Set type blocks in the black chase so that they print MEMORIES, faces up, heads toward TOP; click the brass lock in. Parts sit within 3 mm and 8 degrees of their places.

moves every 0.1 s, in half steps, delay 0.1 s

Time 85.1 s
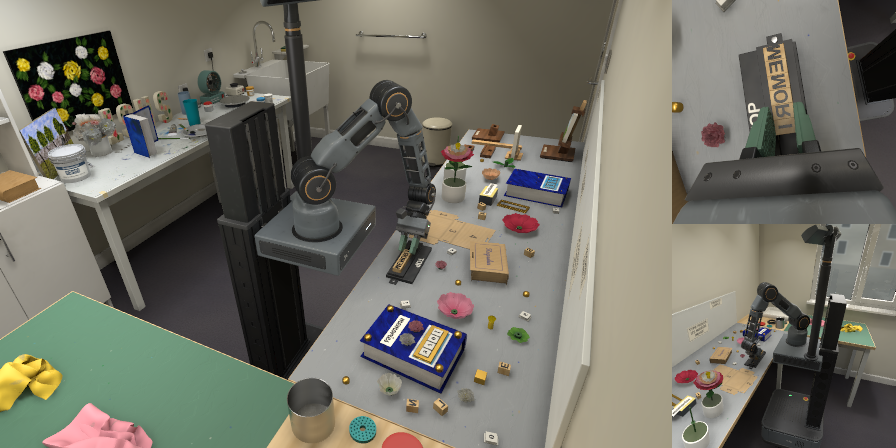C532 R543712538468575443413500549025e532594559

hold
hold
hold
R500496500
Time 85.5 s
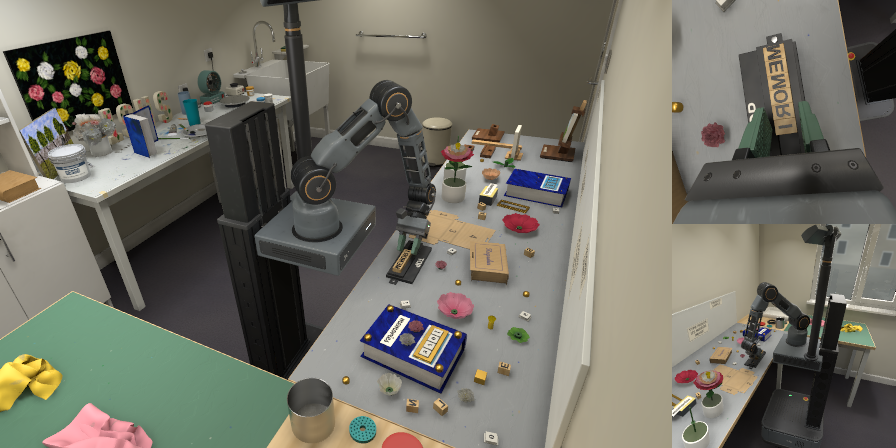C532 R543712538468575443413500549036e532594559

R499488498
R504478487
R515468459
R525468431498500501500
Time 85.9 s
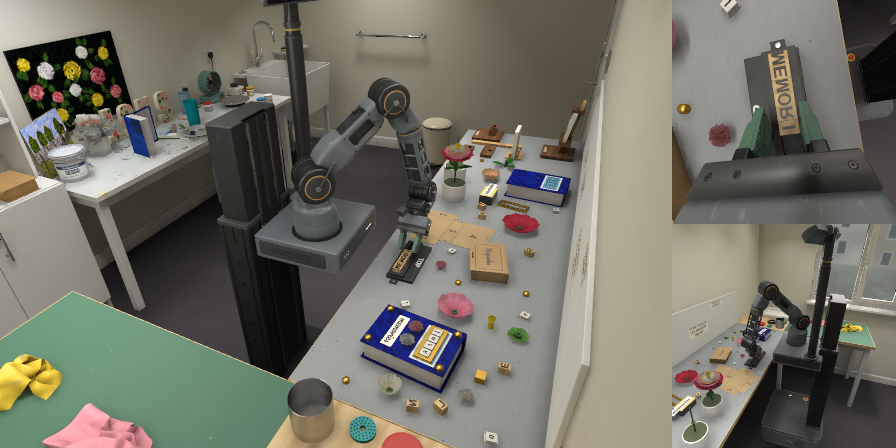C532 R544709536468575443413500549036e531592558

R535480410
R539494401498498501500
R541500396496498502500
R540500394496498500500
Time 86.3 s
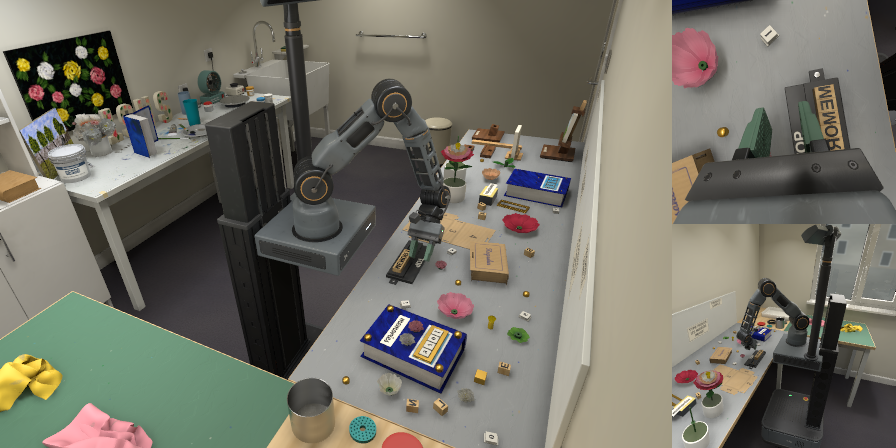C532 R551705517468575442412499548036e531590546

R539498397496498500500
R539498397496498502500
R539500397496498502500
R540500394496496500500
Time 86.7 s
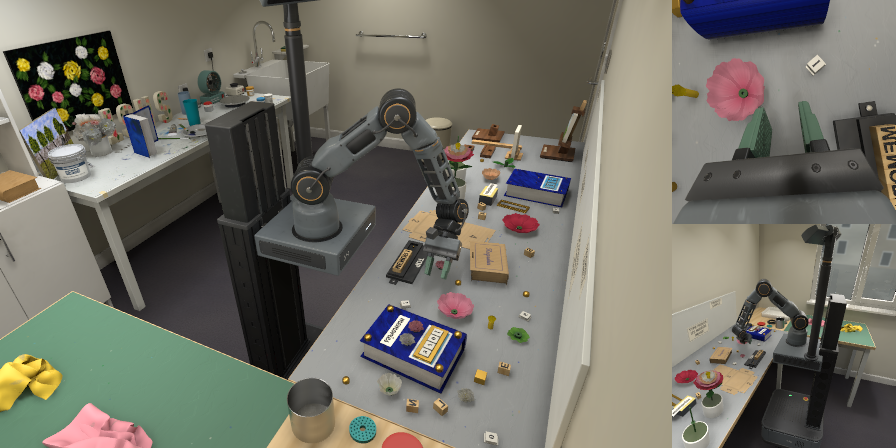C532 R559705495467573440412499548036e534593533

R540498394494496501500
R541498396
R541500396496498502500
R539500397496498502500
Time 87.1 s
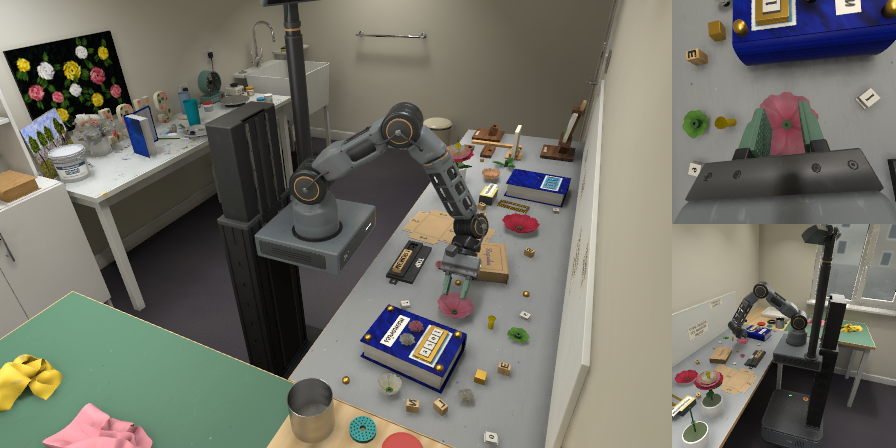C532 R567705472467571438411500546036e536599521

R539500397494498501500
R541498396496496500500
R541500396496496502500
R539500397
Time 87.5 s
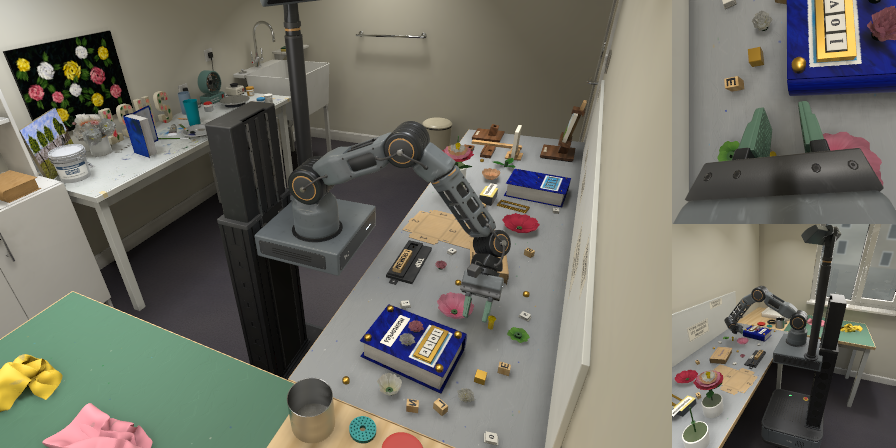C532 R574705450467569436411500545036e538608511

R540502399
R538506407497498499500
R531516424
R524520445
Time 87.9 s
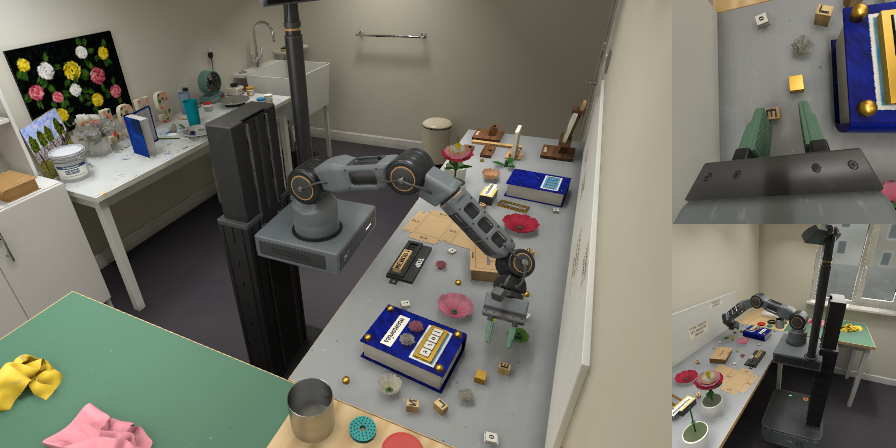C532 R582706429467568435410499545036e539622501

R513520469
R507516487
hold
R502502499
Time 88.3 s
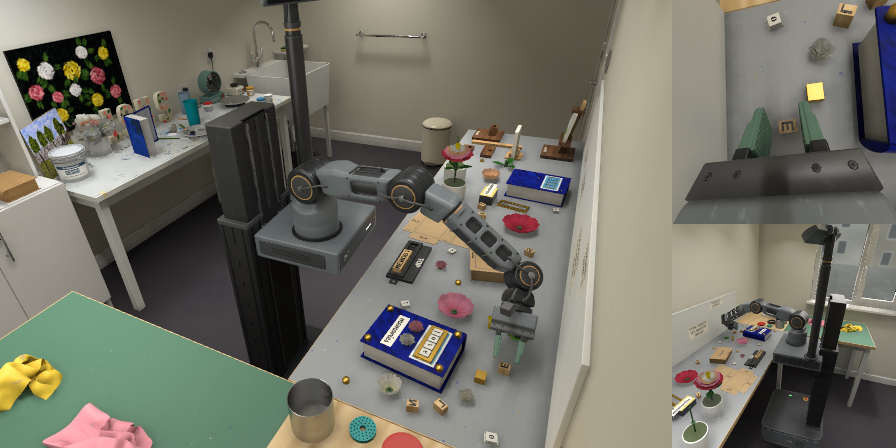C532 R584709423467568435410500544036e539633498

hold
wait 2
R500508500
R499518498
R499524498
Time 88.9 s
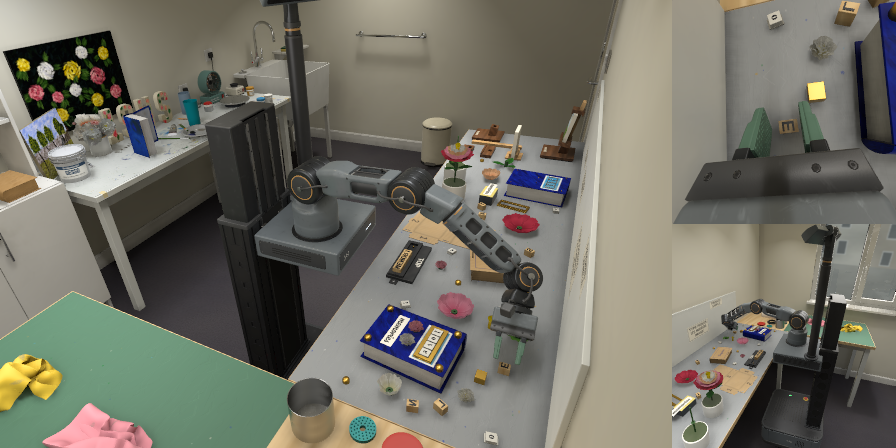C532 R584710423468568434410500544036e539634498

R498524501
R500516500
R500510500
R500506500
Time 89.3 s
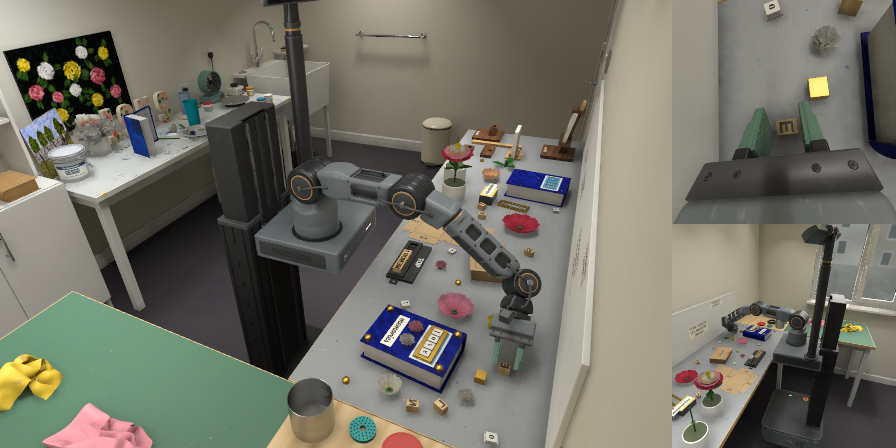C532 R584715423468568434410500544036e540638497

R500502500
hold
hold
hold
R500500500500500500484
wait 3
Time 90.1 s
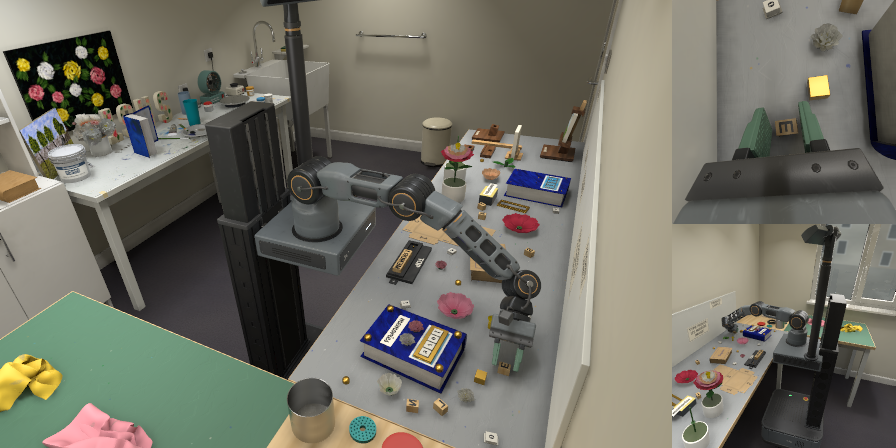C532 R584715423468568434410500544036e540638497

hold
hold
R500494500
R500484500500500500495
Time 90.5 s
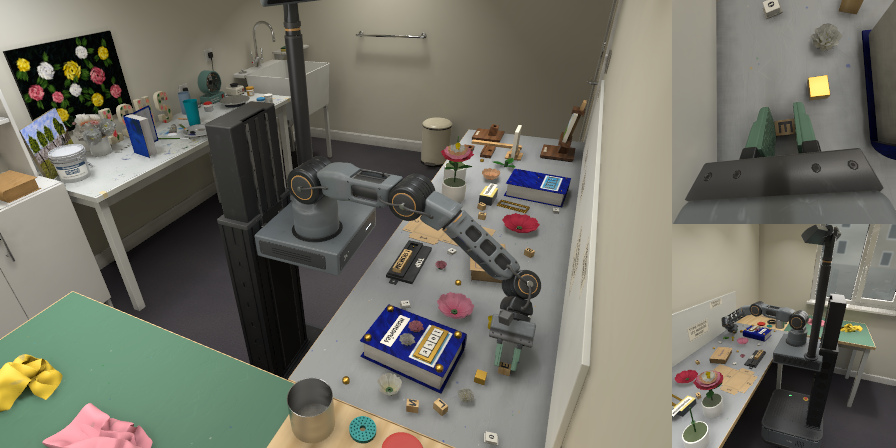C532 R584715423468568434410500544025e540638497

R497464504
R495444512
R489442535
R478458567500502500500
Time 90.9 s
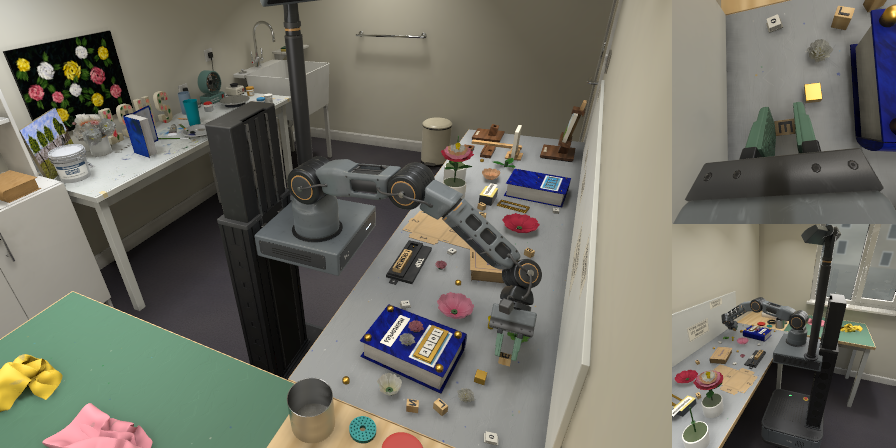C532 R583706424468568434410500544025e539631498

R469476592499502498500
R464490601
R464500601499502498500
R465504603498502496500
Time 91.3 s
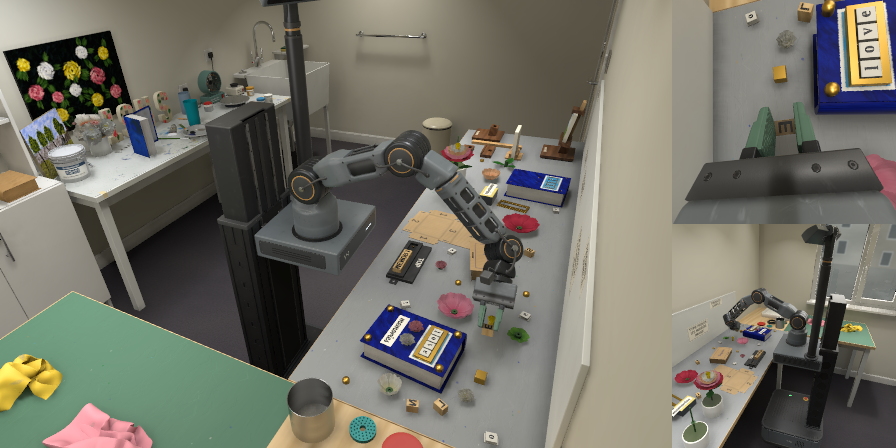C532 R577702444469568434410502544025e538612506

R466502605498502496500
R465502603498502496500
R465502603
R465502603500502496500
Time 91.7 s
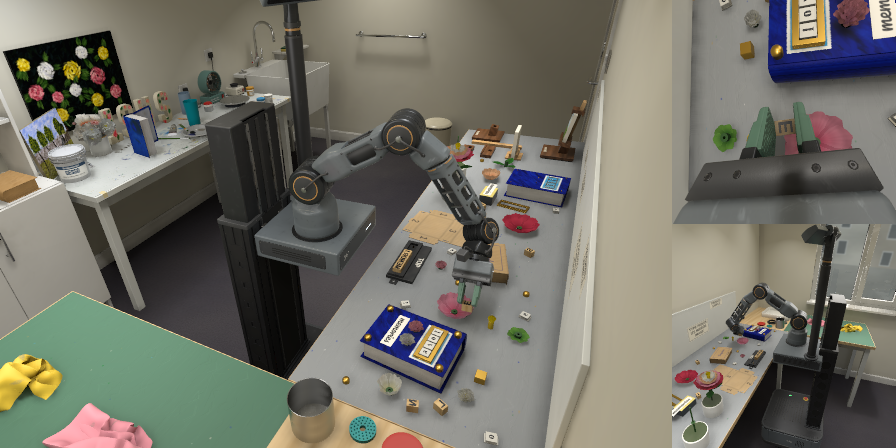C532 R570702466470568433411505545025e537602517

R464502606500502496500
R465502603498502496500
R465502603498504496500
R466504605498502496500
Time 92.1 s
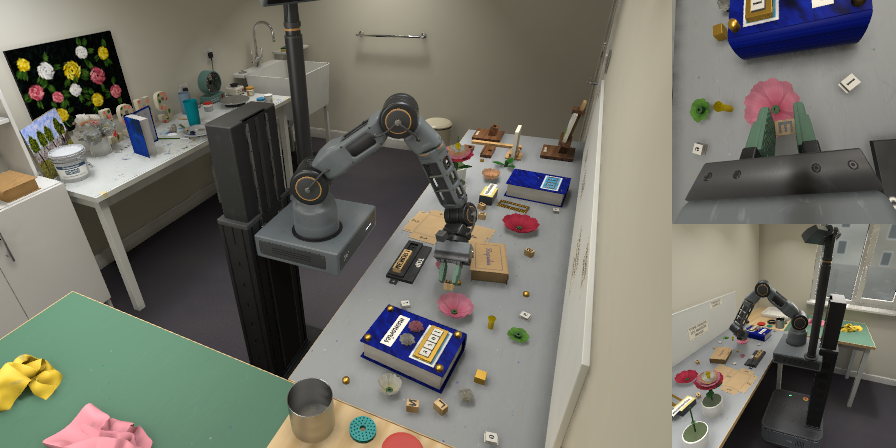C532 R563702488471567432411509546025e535595529

R466504605498502496500
R464502606498502496500
R463502604500502496500
R464502606
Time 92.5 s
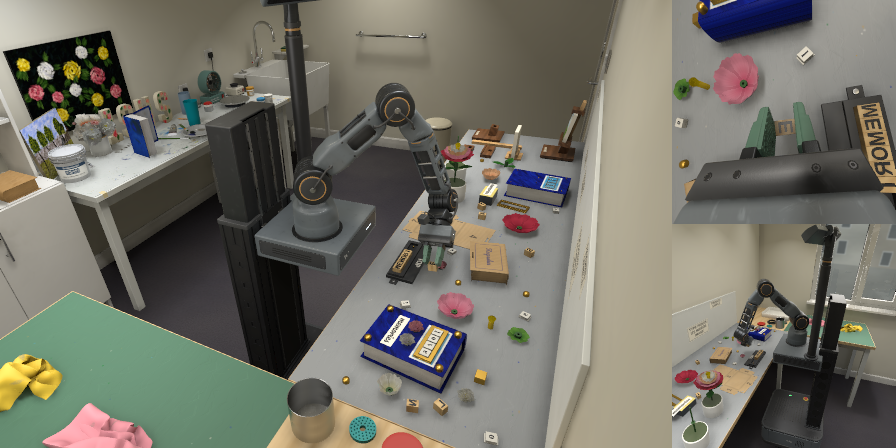C532 R556702510473567431412512546025e533592542

R466502605501502497500
R466504605
R468506595500502500500
R473508579
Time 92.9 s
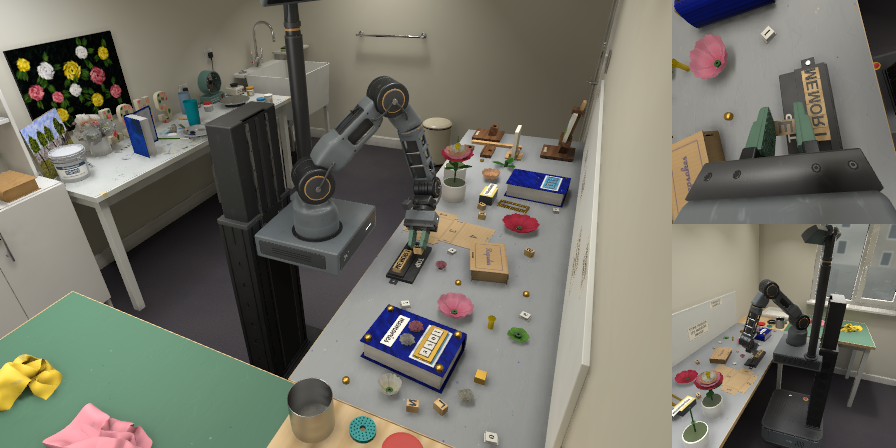C532 R549702532474567431413514547025e530590556

R482510556
R490512532
R497510515
hold
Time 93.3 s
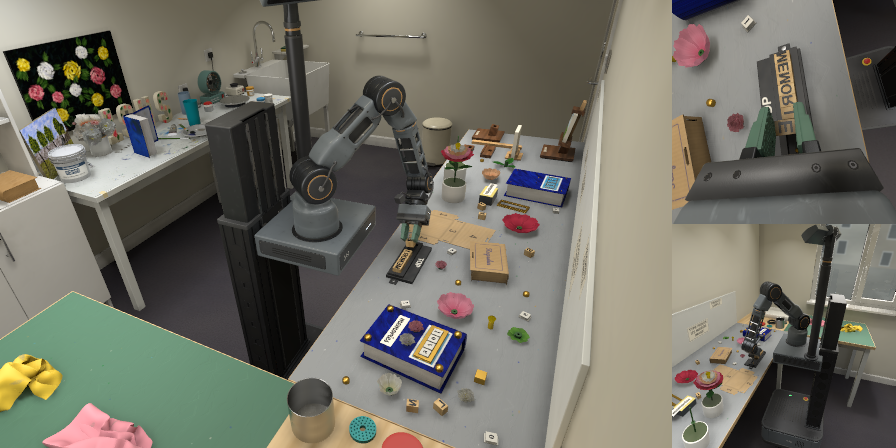C532 R546704543473567431413514547025e529592564

hold
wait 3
R497508499
R496516497
R499520498
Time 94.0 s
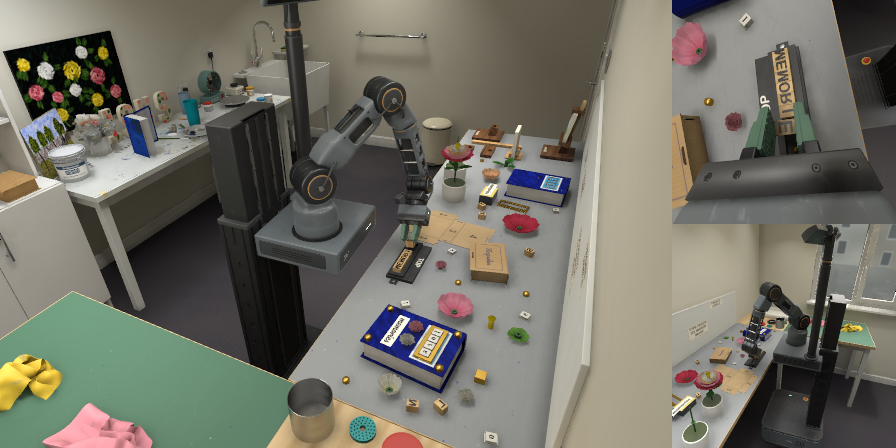C532 R546705543473567431413514547025e529593565

R500518500
R500516500
R500510500
R498506501
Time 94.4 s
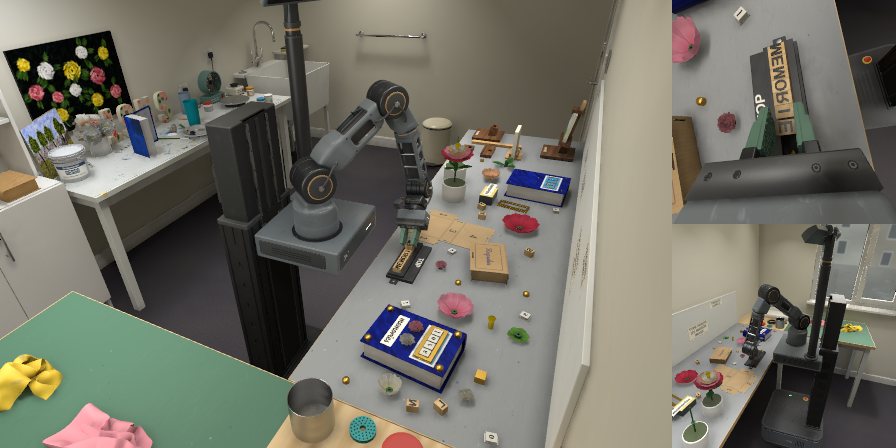C532 R545709543473567431413514547025e531596566

R496504502501498502500
R499504498505498511500
R503506496511500521500
R502508495510500520500
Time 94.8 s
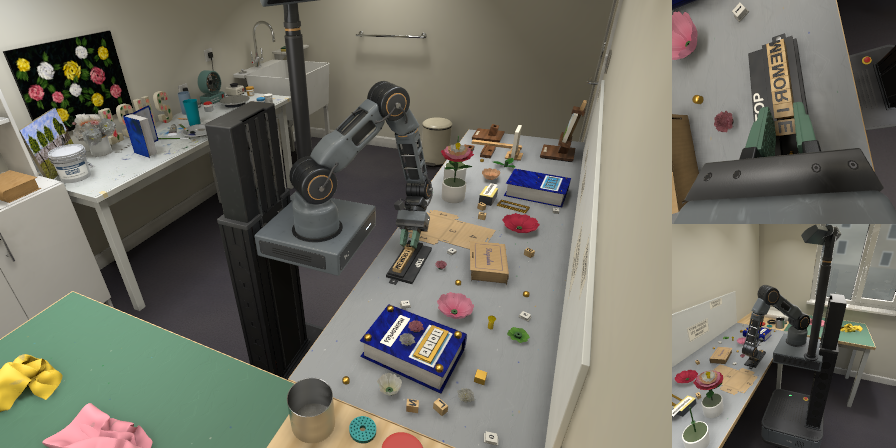C532 R545710543472567432412511547025e532596566

R500508496505500511500
R498506496
R498504496
R498502496
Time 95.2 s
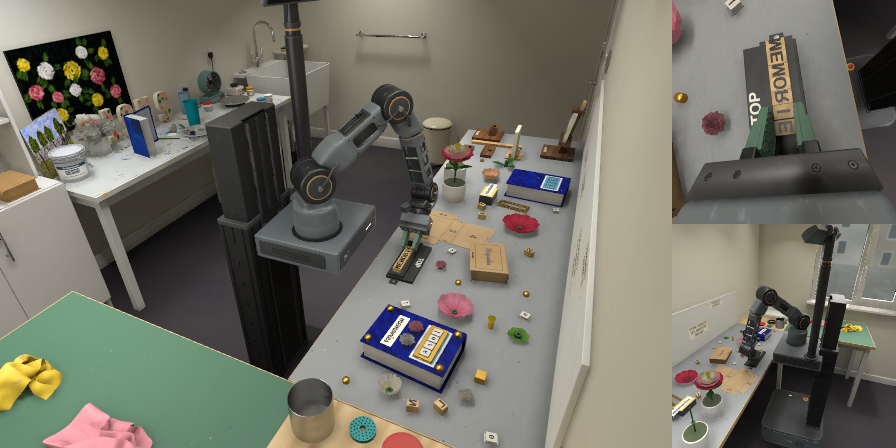C532 R546711542465568435412500548025e534598564

R499502498
hold
hold
R500500500
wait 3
R500500500500500500511
hold
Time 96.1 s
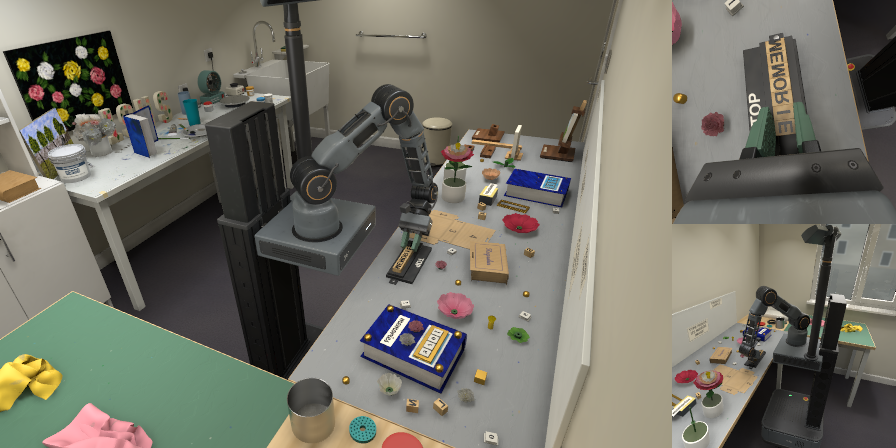C532 R546711542465568435412500547025e534598564

hold
hold
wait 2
R500496500
R499488498
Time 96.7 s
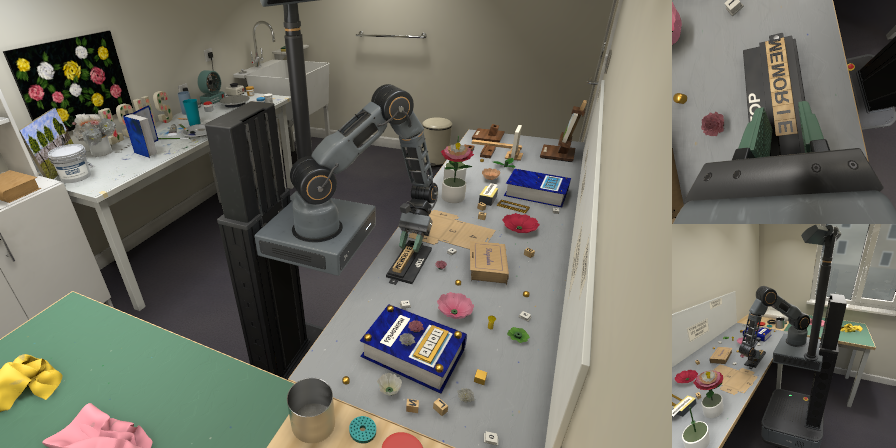C532 R546711542465568435412500547036e534598564

R508474498502506495500
R531458500508518480500
R555456501512534467500
R568474501512552462500
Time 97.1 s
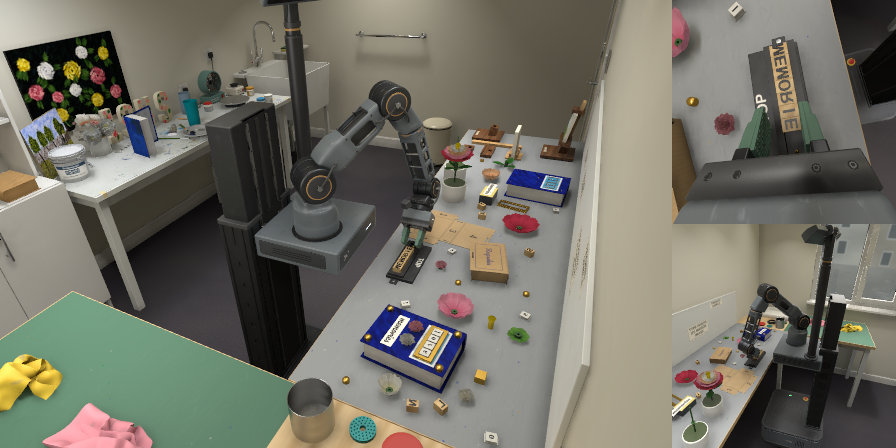C532 R548706542466571439415505553036e531593561

R574492500514562461500
R571502502514568461500
R564502503513570464500
R560502503513572469500
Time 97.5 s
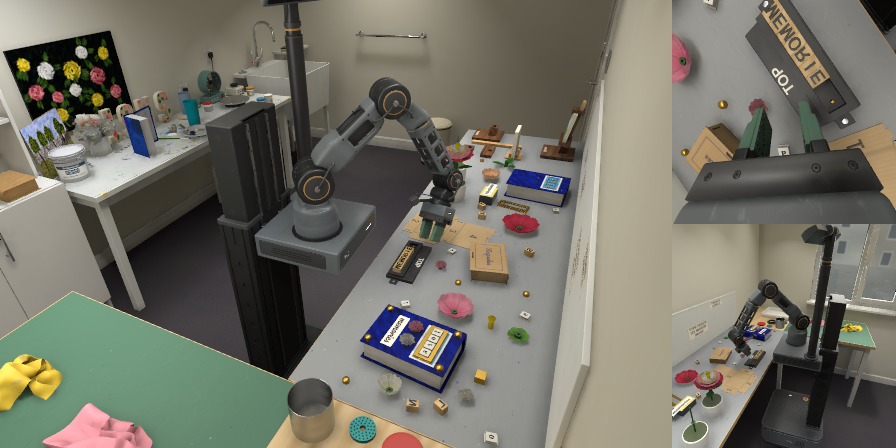C532 R563703542467586461449519584036e531591552

R559502501512572471500
R557502502514572475500
R555502503515574477500
R554502504514574479500
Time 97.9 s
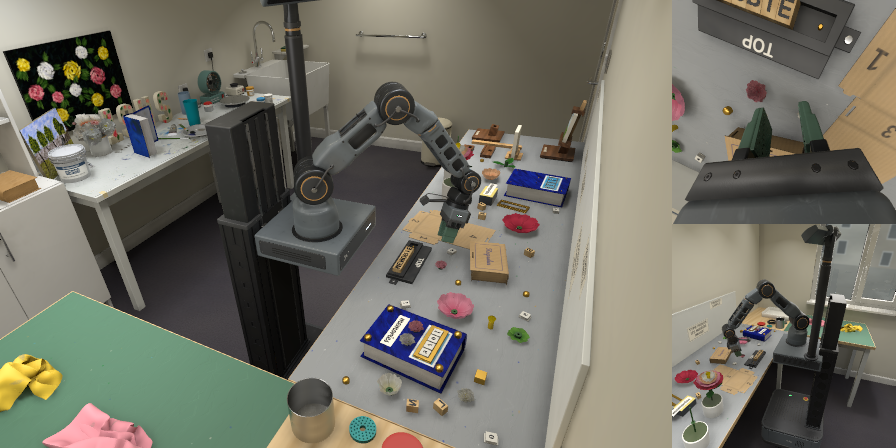C532 R576704542472595485504516599036e534593546

R554500504515574481500
R553498502516574483500
R555498501518576486500
R555500501517576489500
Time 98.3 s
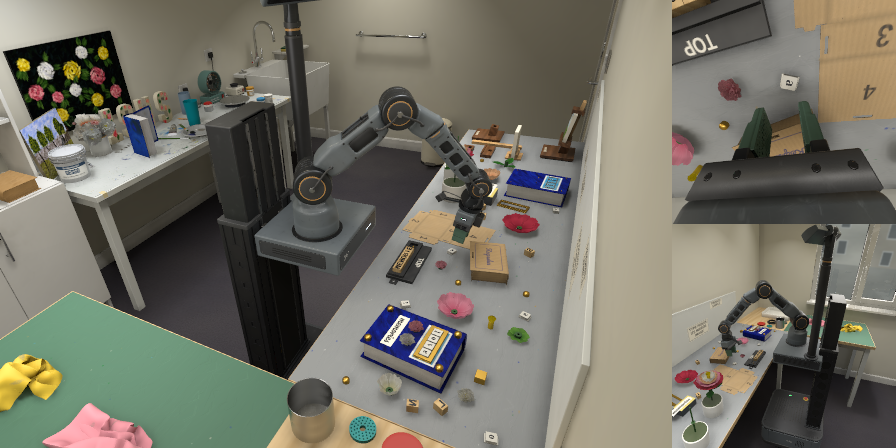C532 R588704543485598508558502582036e536594540

R557500502518574491500
R557498502521574492500
R556498500521574494500
R558498500523576497500
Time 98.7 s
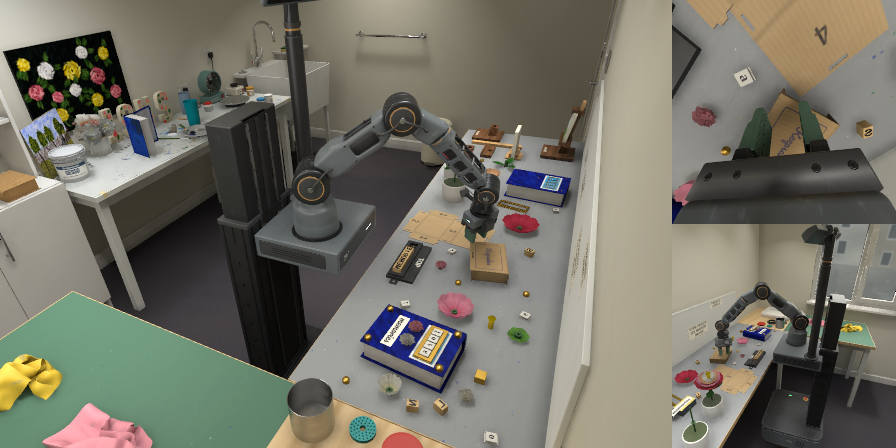C532 R600704543501597525592489537036e538597536

R563498500526574498500
R566498498528574497500
R569496499529574499500
R575496498531572500500
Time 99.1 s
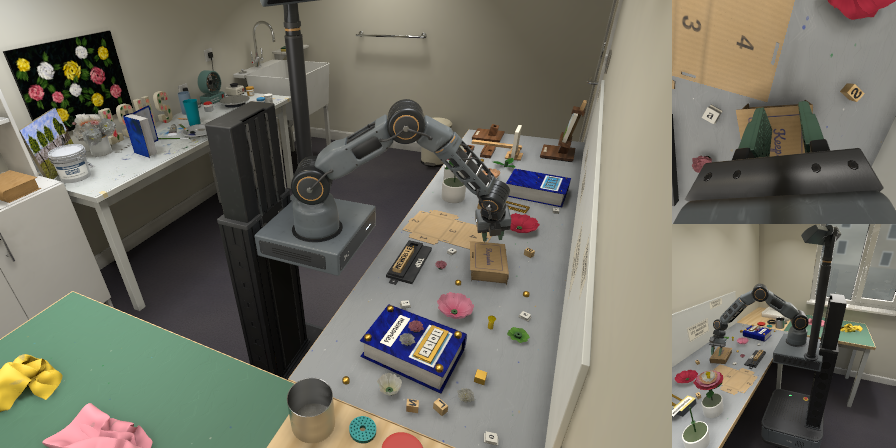C532 R614704542521591536597486479036e540602533

R584498498532568497500
R597504496531564495500
R597512496530556494500
R580526498521536494500
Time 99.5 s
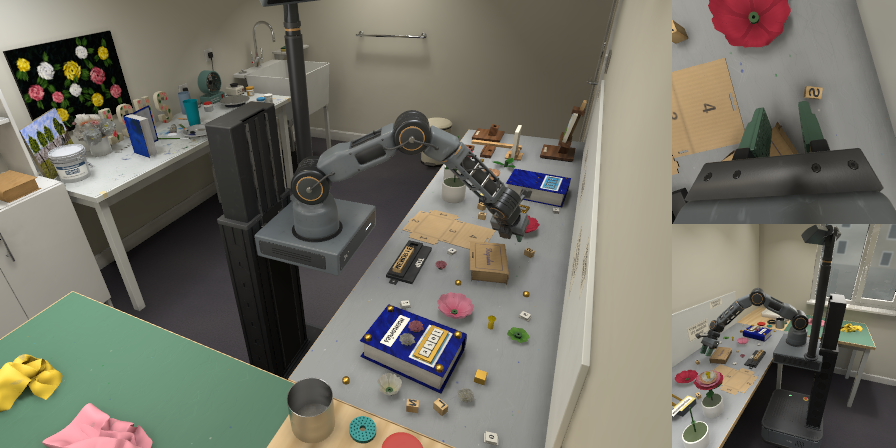C532 R631703541542582539573495432036e545610531

R553530498511518495500
R530526501
R514516502500500496500
hold
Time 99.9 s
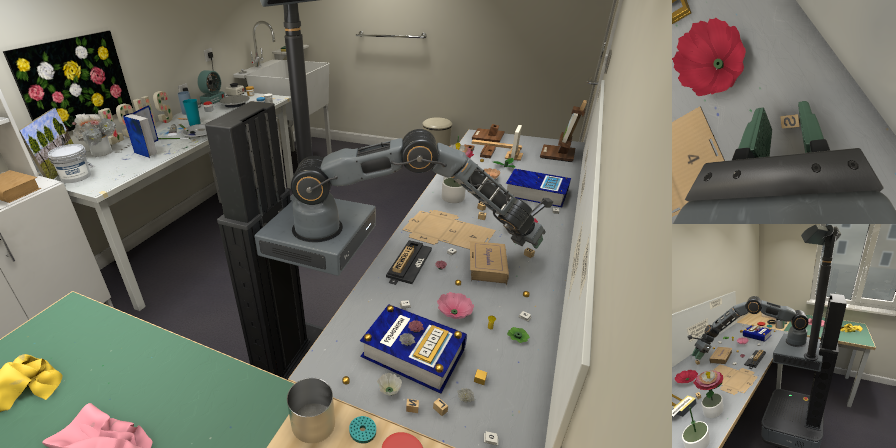C532 R644709540552576539559501419036e549622531

R500502500
hold
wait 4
R502508499501504502500
R501518497501506502500
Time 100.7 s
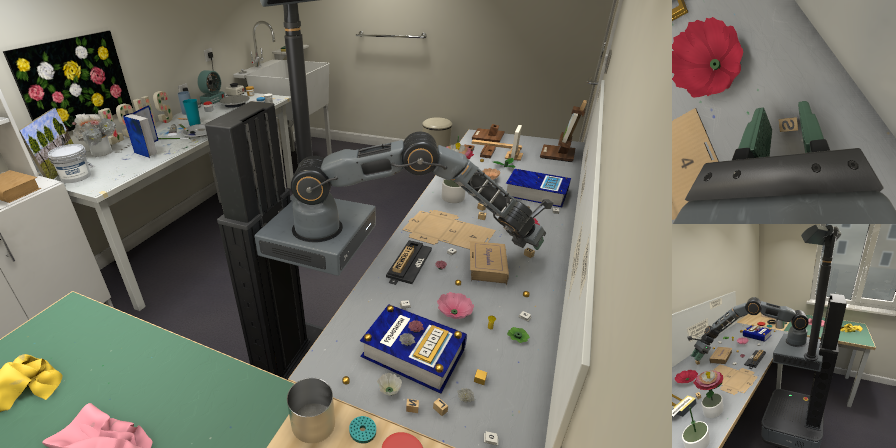C532 R645710540553575539560500420036e550623531

R501524497500506500500
R501522497
R500518500
R500512500
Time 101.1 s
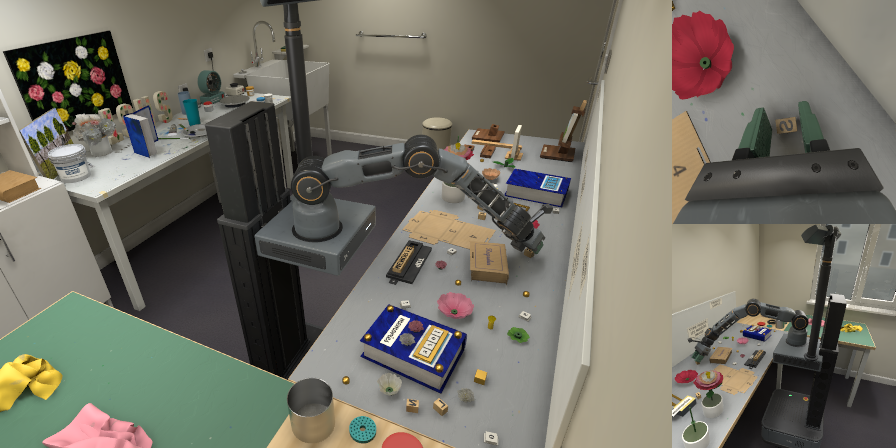C532 R645714540554575537557500418036e550626531

hold
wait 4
R500500500500500500484
hold
hold
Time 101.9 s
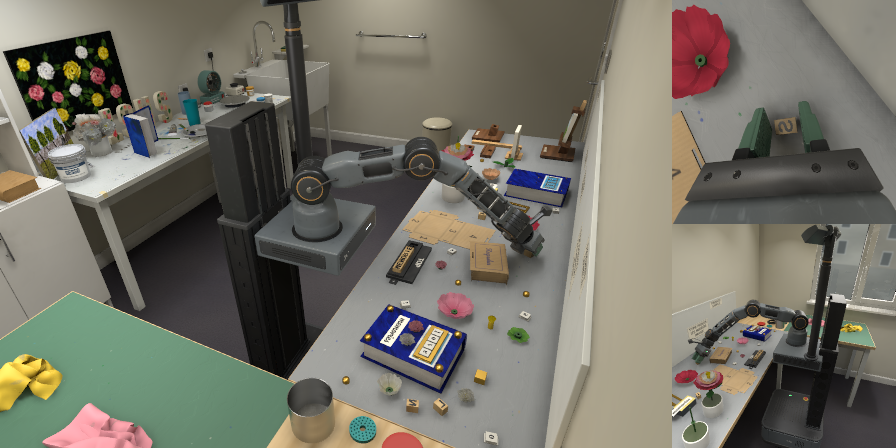C532 R645716540554575537556500417036e551627531

hold
hold
hold
R500494500
R500482500500500500495
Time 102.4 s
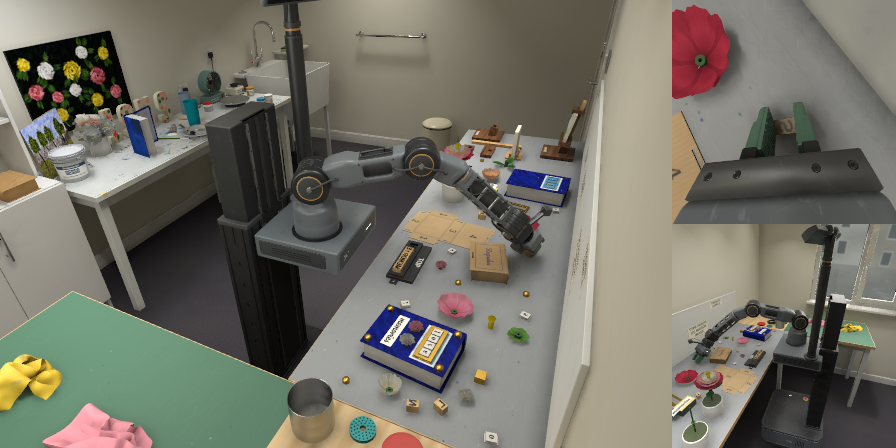C532 R645716540554575537557500417025e551627531

R497462499498498501500
R491438500496494497500
R468434503488482499500
R432448508477464503500
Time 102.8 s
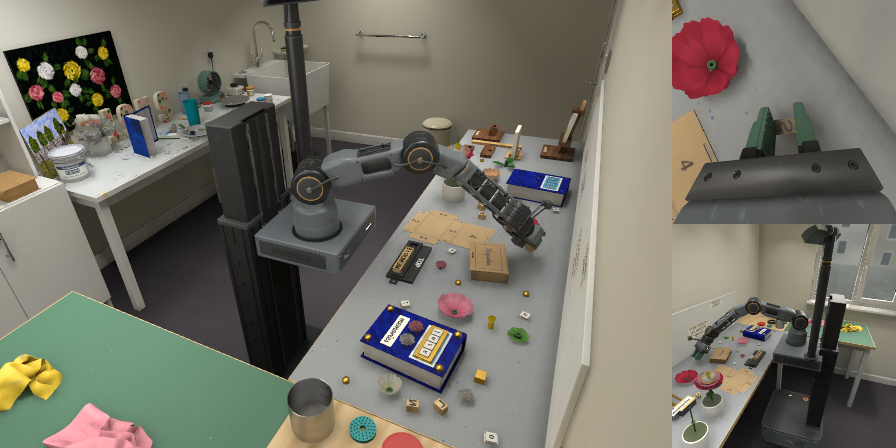C532 R644708540554575537558498419025e549621531

R409468511469448505500
R404488511464436505500
R414502508462430504500
R422506506463426503500
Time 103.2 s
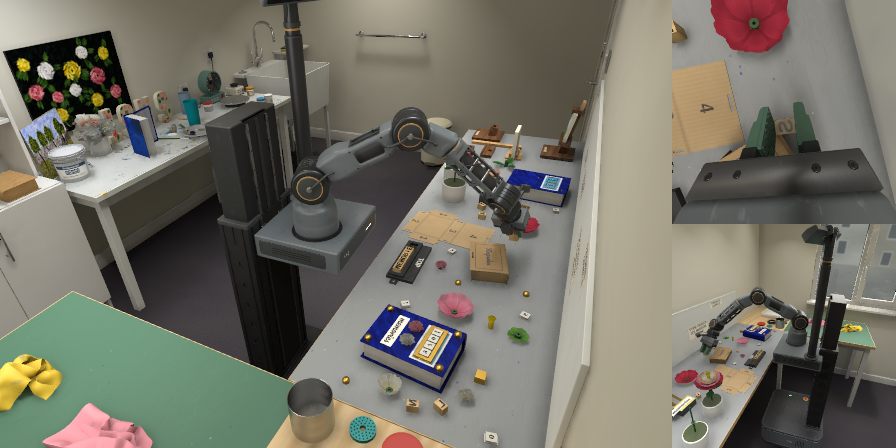C532 R627700542539584537582486445025e542605533

R427504506466424504500
R430504504468424503500
R435504504469422505500
R438502502471424506500
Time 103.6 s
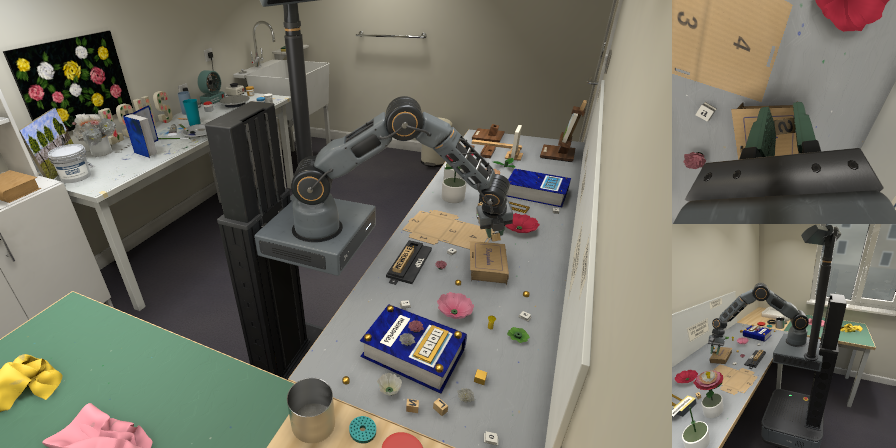C532 R612701543518593530598480501025e538599535

R438504502472422507500
R440502501474422506500
R443502502475424508500
R443500502477424512500
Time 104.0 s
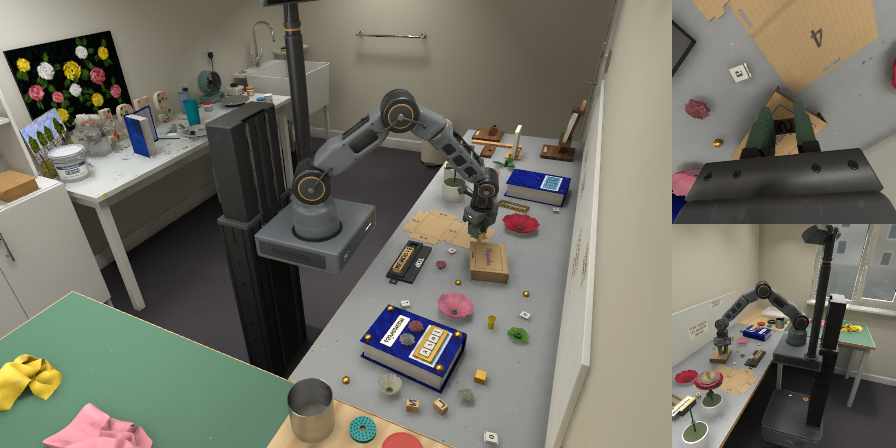C532 R599701544500599516582490557025e536595539

R445502501476424514500
R445500499477424516500
R444500500480426519500
R442498500480426522500
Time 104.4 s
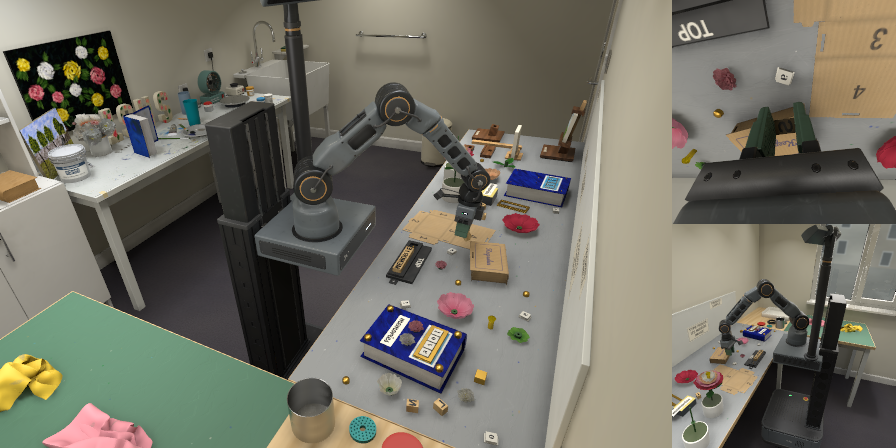C532 R587701545487599496538509592025e533592544

R444498500481426523500
R444500500481426525500
R440500501481428528500
R436498501479428529500
